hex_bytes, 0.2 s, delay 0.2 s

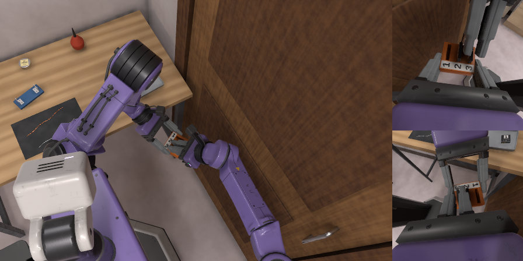R 19 1062 397, -65 67 37, 50 1 87, 12. L 11 1097 426, 69 61 -40, -50 0 -86, 68. Camera 2002, 8 92 39, 100 -8 0

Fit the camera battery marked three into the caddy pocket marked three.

80F80168E800800800DFD76278173A8EB7FE74A635
